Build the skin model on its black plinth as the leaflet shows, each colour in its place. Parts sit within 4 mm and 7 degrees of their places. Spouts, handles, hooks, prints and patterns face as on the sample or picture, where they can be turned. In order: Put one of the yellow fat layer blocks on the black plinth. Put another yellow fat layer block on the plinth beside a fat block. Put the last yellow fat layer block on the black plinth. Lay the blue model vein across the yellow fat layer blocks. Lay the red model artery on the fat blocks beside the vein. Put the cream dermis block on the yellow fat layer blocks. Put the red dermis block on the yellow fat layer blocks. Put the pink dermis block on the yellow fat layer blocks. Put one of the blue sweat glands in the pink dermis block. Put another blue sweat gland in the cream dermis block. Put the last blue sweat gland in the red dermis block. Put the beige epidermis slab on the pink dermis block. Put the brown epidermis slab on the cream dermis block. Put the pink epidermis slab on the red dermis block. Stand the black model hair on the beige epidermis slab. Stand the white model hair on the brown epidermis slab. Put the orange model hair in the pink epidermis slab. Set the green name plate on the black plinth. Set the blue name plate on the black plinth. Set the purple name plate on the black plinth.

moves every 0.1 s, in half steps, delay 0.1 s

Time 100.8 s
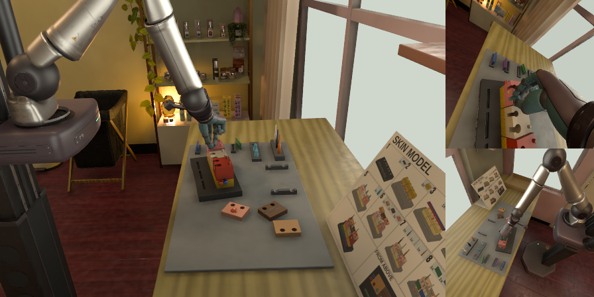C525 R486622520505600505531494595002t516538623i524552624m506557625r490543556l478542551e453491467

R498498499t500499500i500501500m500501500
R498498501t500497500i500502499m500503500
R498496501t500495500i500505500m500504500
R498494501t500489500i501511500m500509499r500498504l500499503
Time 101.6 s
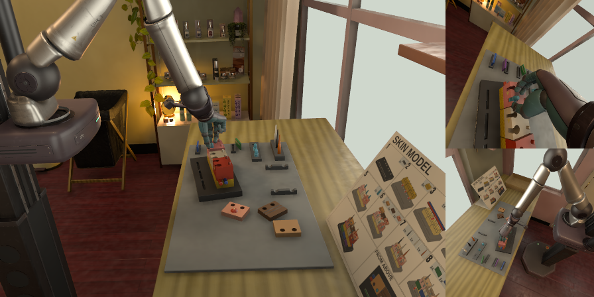C525 R486620520505600505531494595026t515526624i524566625m506567625r490541561l478540556e451489467

R534466528500512500500r500500502l500500502
R555476545500518500500t500502500i499499500r500499503l500500502
R577488565501526502500t500506499i499497499m500498499r500499502
R593496577501532502500t500502500i500498500m500497500r500499502
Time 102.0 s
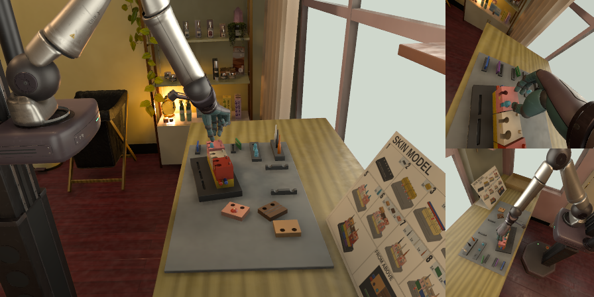C525 R492615525505600505538494592024t515527624i524566625m506567625r490541565l478539559e451489469

R601504587501534502500t500504499i500497499m500498499r500499500
R606514590501536502500t500499500i500500501m500499500r500500501
R608530590501536502500t500504500i500499500m500499500r500500499
R606546588501536502500t501508498i500497499m500497499r500500497l501500498
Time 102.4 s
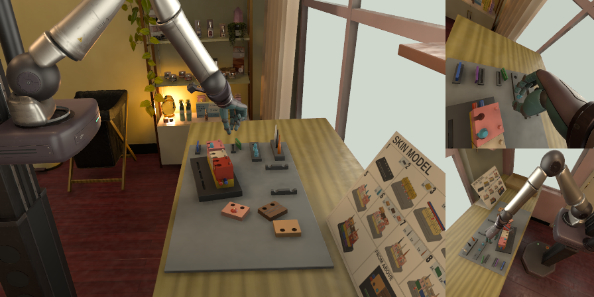C525 R508617539503600504554495584019t515531624i524564625m506565624r490540566l478539559e454497481

R593558579502532499500t500499501i500501500m500500501r500500501l501500500
R577564567502526499500r500500501
R553562546501518498500i500502501
R534556526t500497500
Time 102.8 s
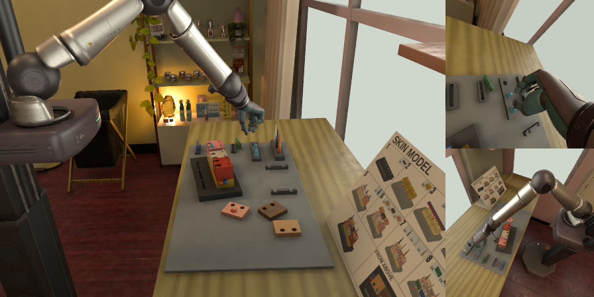C525 R522626551503600504567495574018t515531624i524564625m506564625r490540566l479539559e455511497

R518542512499506498500
R507528504
R500516500
hold
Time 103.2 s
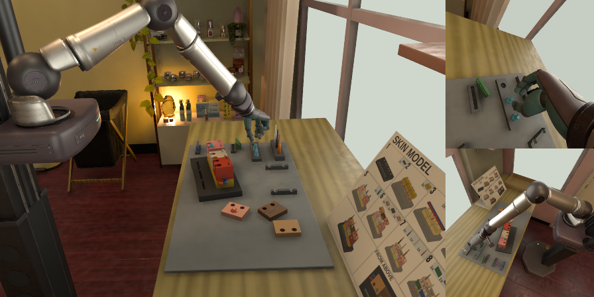C525 R526633554503600504570495572020t515529624i524564626m506564626r490540566l479539559e457517499

hold
hold
R498498499
hold
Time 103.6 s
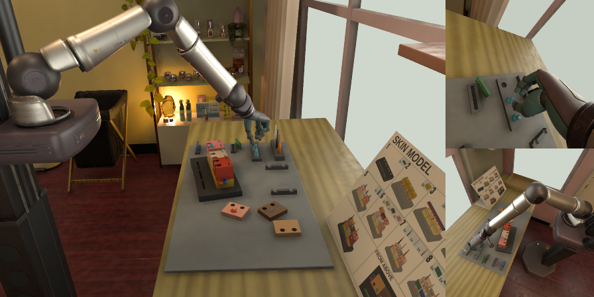C525 R526634554503600504570495571020t515529624i524564626m506564626r490540566l479539559e458517499

hold
R498504499
R498512499
R498524499e513524493
R496532499502500499500t500505500i500494500m500494500e518530489
R496530499e516528490
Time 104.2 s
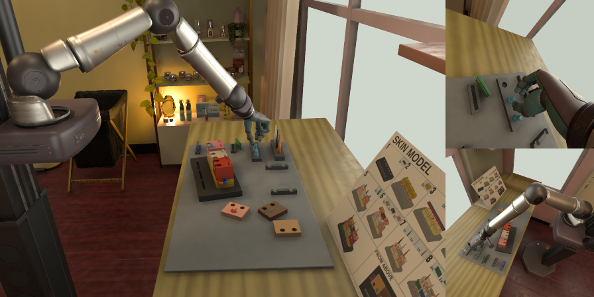C525 R526636554503600503570495571020t515529624i524564626m506564626r490540566l479539559e459520498

R498522499i500494500m500494500e512522491
Rt500504500i500494499m500494499e507514496
Rt500504500i500494500m500494500
Rt500504500i500494500m500495500
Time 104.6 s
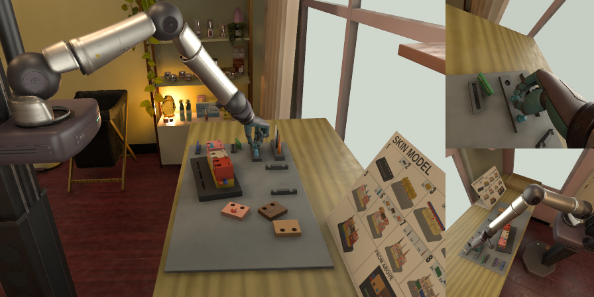C525 R526640554504600504570495571007t515535624i524556625m506556625r490540566l479539559e461522496

Rt500502499i500499499m500499499
R497500497t501508497i499498498m499497497r500500499l500500499
Rt501513495i498496497m499495496r500500497l500500497
R497494497t501514495i498494497m499494497
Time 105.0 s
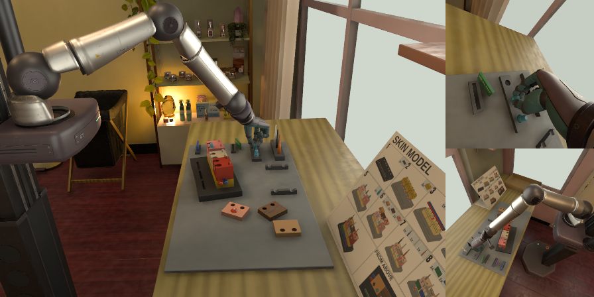C525 R526640554504600504570494571004t515536624i524555625m506555625r490540565l479540559e461522496

R497488497r500500497
R497478497r500500497l501501498
R497466497l501501498
R492452492r500500497l500501498
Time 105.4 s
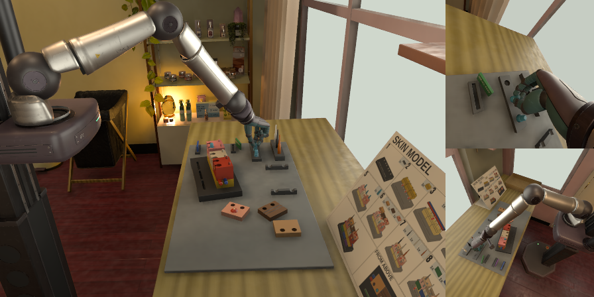C525 R526638554504600504570494571002t515537623i523554625m505555625r490540561l479540555e460520497

R487442483500502500500
R474428465500506500500r500501497l500500498
R464426449500510500500e501424417
R456432443498510501500t500511496l500501498e521440366
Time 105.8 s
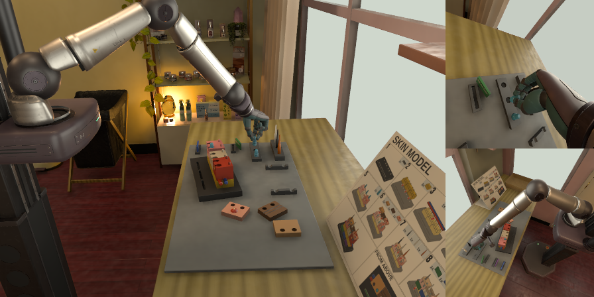C525 R524631552504600504570494571002t515537623i523554625m505555625r490540559l479541554e458513495

R456442441498510501500r499501498l500501498e528462352
R457450447500508500500
R459452447502508499500
R450454435502512499500r500502499
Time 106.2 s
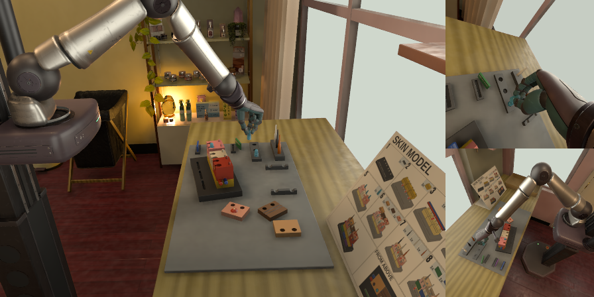C525 R518620543504600503575495566002t515537623i523554625m505555625r490541556l478542551e461504470

R439454419500516500500
R430464405500518500500
R426476397500520500500
R423488396500520500500e480486392
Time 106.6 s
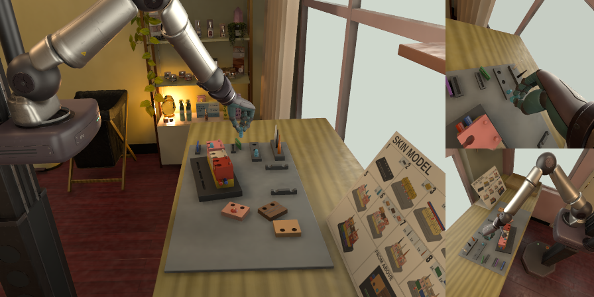C525 R509614530504600503580495560002t515537623i523554625m505555625r490543556l478542551e459499453

R423494396500520500500e477492396
R426496399500518500500e475494403
R430498405500518500500
R439500419500516500500
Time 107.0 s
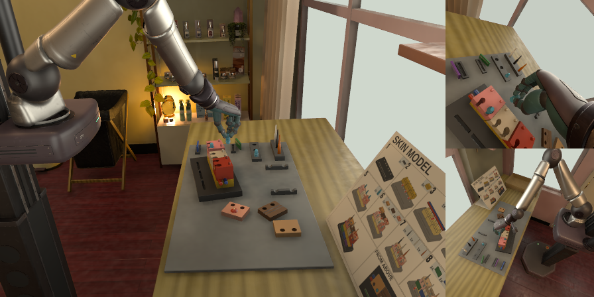C525 R497613514505600503586494551002t515537623i523554625m505555625r490543556l478542551e455498437

R452504434501512502500
R467512455501508502500
R481520474
R488522487
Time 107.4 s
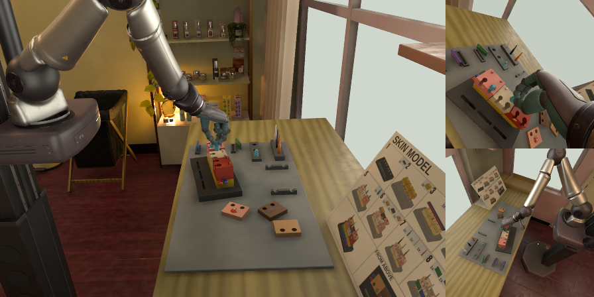C525 R490614504505600503589495545002t515537623i523554625m505555625r490543556l478542551e453498430

R494520493
hold
hold
hold
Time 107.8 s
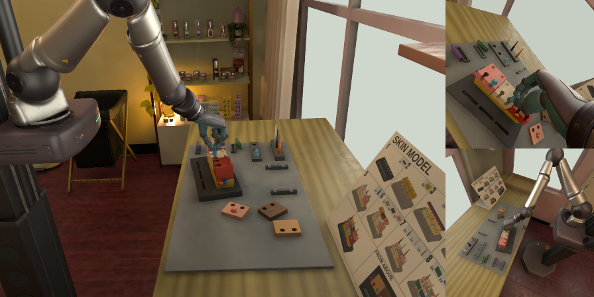C525 R490617503504600503589495544002t515537623i523554625m505555625r490543556l478542551e454501429

Rt499510497m500494497
hold
hold
R496500501498500499500
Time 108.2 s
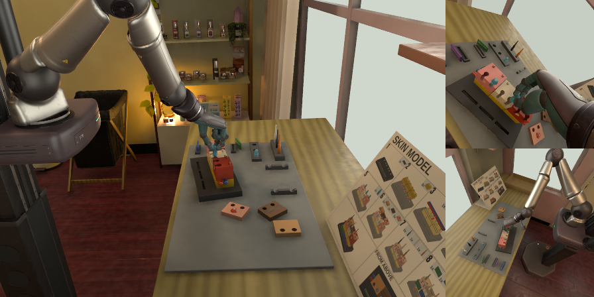C525 R489617503504600503589495544002t515537624i523554625m505555625r490543556l478542551e454501429

R495502503497500497500
R495504505495500495500
R497508503497500497500
R497512503
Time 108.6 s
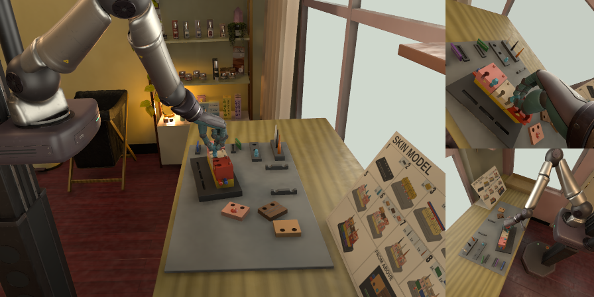C525 R489617504506600501589494544002t515537624i523554625m505555625r490543556l478542551e455501430

R498514499
R498514499
R498514499
R498514499e509520494
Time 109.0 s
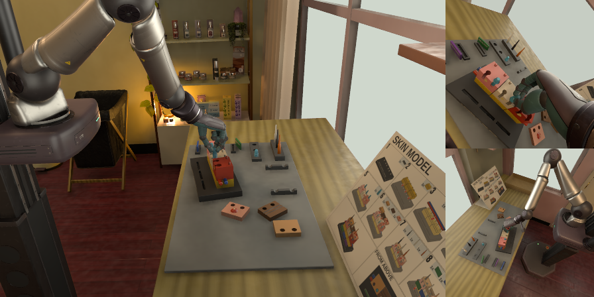C525 R489620504506600501589494544002t515537624i523554625m505555625r490543556l478542551e457504430

R499512498e509520494
R499512498
R499512498
R498514499
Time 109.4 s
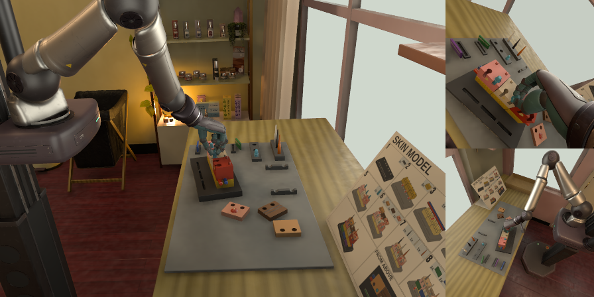C525 R489622504506600501589494545002t515537624i523554625m505555625r490543556l478542551e458507429

R498514499
R498512501
hold
hold
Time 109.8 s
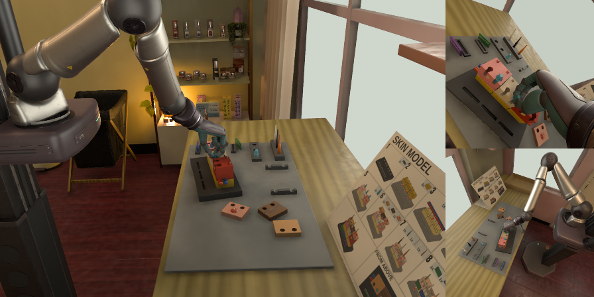C525 R489624504506600501589494544002t515537624i523554625m505555625r490543556l478542551e459509429

hold
R498500499t500509497i499495499m500495498
R498498499t500503499i500498499m500498499
Rt500499500i500501500m500501500
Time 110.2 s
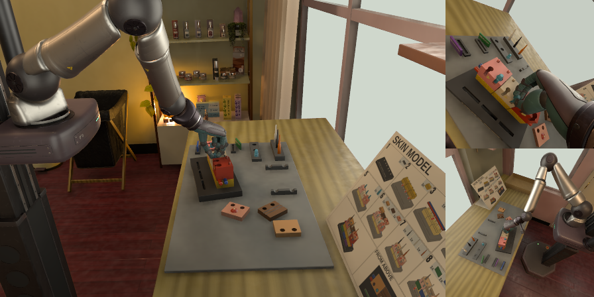C525 R489624504506600501589494544003t514537624i524554625m505555625r490543556l478542551e459509429

R500496500t500497500i500503500m500503500
R500494500t500495500i500505500m500505500
R501492502t500490500i501511500m500511500r500499502l500499501
R500486500t500493500i500510500r500498506l501498505
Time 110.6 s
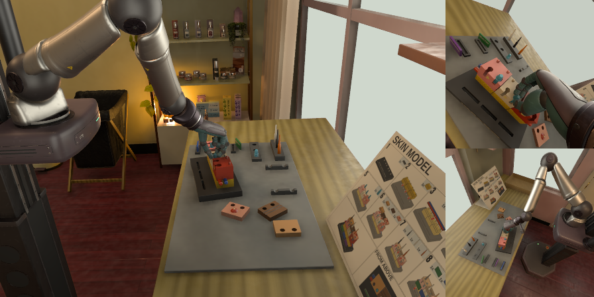C525 R490624504506600501589494544014t514531624i524560625m505561625r490543556l478541551e459508429

R501480502m501506500r500499505l500499504
R506468507500498500500r500499503l500499503
R514462515500496500500t501500501r500498504l501498503
R531466533500492500500i500500501e493470529
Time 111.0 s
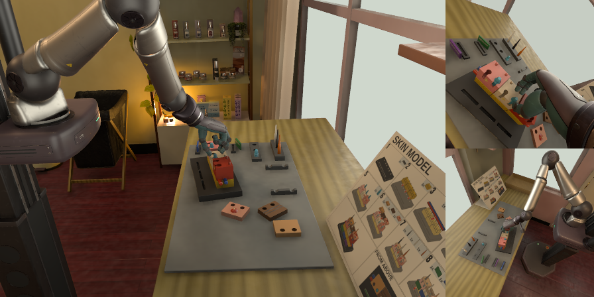C525 R491620505506600501589494545025t514527624i524567625m506567625r490540562l478539556e457504431

R549476551500486500500t501502501i500497501m500497501r500500505l501500504
R571488572502482501500t500505499i500499500m500498500r500501502l500501502
R585494587502476501500t500502500i500498500m500498500r500501502
R594500597502474501500
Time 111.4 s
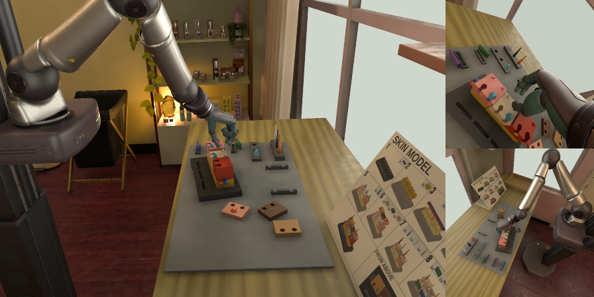C525 R500617515505600502585495553020t515530624i524565625m506565625r490540566l479539559e459502440

R597506601502474499500
R597520601502474499500
R594534597502474499500
R583548588502476499500
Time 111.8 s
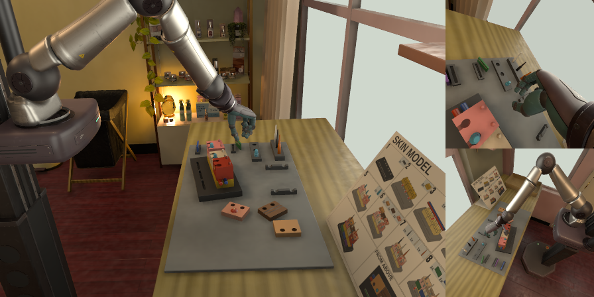C525 R515621531504600503577495564020t515529625i524565626m506564625r490540566l479539559e462504460

R569558573502480499500
R549558551501486498500
R531554531
R516540512
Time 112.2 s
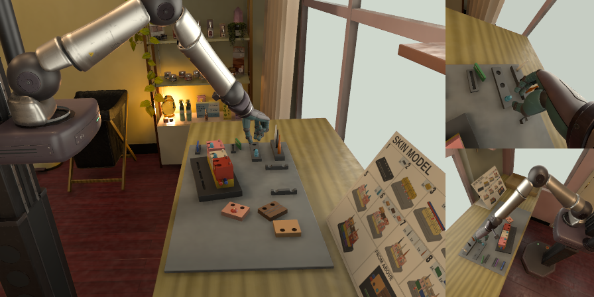C525 R525630541504600504570495571020t515529625i524565626m506564625r490540566l479539559e464512477

R505528505
hold
R498506499500500500500
hold
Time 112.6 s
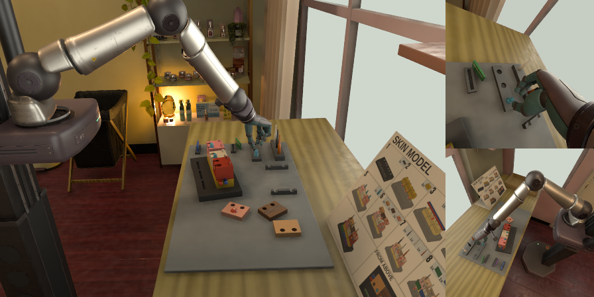C525 R526634541504600504570495571020t515529625i524565626m506564625r490540566l479539559e466516477

hold
hold
hold
R498506499
R498514499
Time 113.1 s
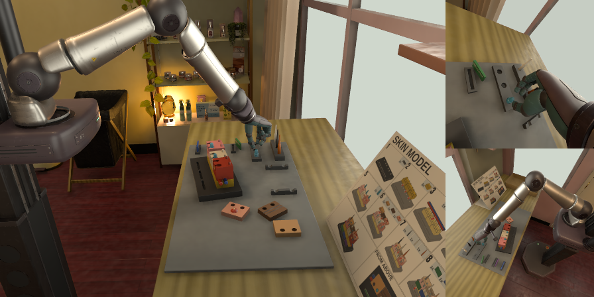C525 R526634542504600504570495571020t515529625i524565626m506564625r490540566l479539559e466516477

R496524499500498500500
R498530499t500506500i500494500m500495500
R496528499
R498522499t500506500i500494500m500495500
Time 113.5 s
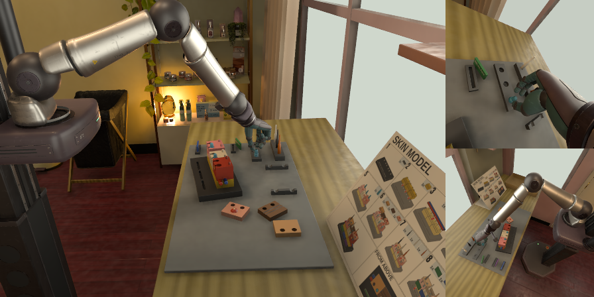C525 R526638542504600503569495572012t515533625i524560626m506561625r490540566l479539559e467520476

R498512499t500506499i500494499m500495500
Rt500505499i500494499m500495500
Rt500501500i500494500m500498500
Rt500503499i499499500m500499499
